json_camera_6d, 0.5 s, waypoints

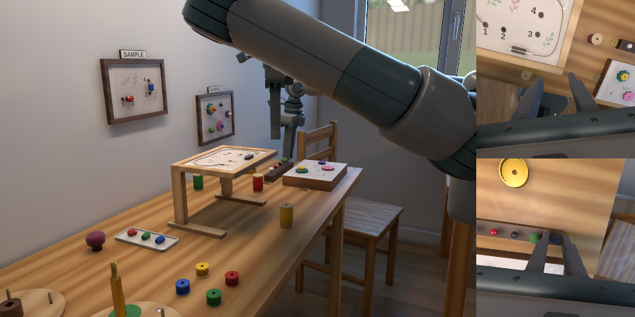R 188 -10 1334, -7 95 30, 49 -23 84, 26. L 98 -68 920, 3 97 25, 11 -25 96, 51. Base. Camera 380, -3 -97 -25
{"right": {"position": [0.188, -0.010, 1.334], "rotation": [-0.870, -0.201, 0.451, 0.489, -0.230, 0.841], "gripper": 0.026}, "left": {"position": [0.098, -0.068, 0.920], "rotation": [-0.993, 0.003, 0.119, 0.115, -0.251, 0.961], "gripper": 0.051}, "base": [0.000, 0.000, 0.000]}

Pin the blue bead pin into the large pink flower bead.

{"right": {"position": [0.188, -0.010, 1.334], "rotation": [-0.870, -0.201, 0.451, 0.489, -0.230, 0.841], "gripper": 0.000}, "left": {"position": [0.098, -0.068, 0.919], "rotation": [-0.993, 0.002, 0.119, 0.115, -0.252, 0.961], "gripper": 0.051}, "base": [0.000, 0.000, 0.000]}
